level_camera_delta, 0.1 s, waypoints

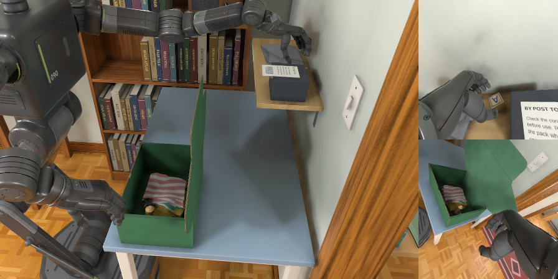R -232 589 463, 0 100 0, 86 0 52, 44, tips 15 17 124, 21 76 125, 4 76 125, -13 77 121, -28 79 110. L 311 484 1073, 35 93 -14, -89 29 -36, 53, tips 14 -13 124, 21 -81 125, 4 -81 125, -12 -81 122, -27 -84 110. Base. Camera 1623, 1 62 78, 100 -1 0

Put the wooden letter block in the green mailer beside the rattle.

R500500500500500500499t500500500i500500500m500499499r500500500l500500500 L506502499501500499501t500500500i500500500m500500500r500500500l500500500 B500500500
